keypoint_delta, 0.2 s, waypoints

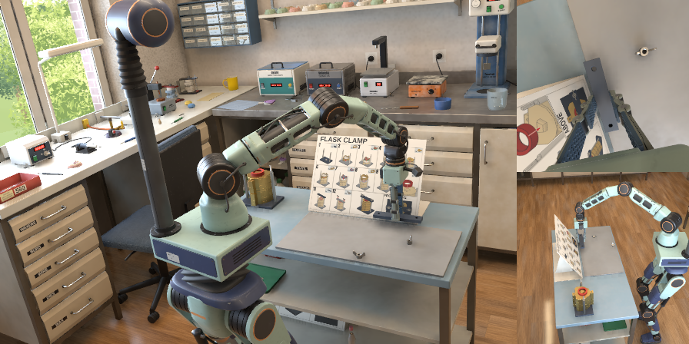R 376 834 1622, 0 100 0, -51 0 -86, 31. Base. Camera 893, -5 36 93, 99 13 0

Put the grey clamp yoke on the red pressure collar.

R456466529494500491504500508 B500500500
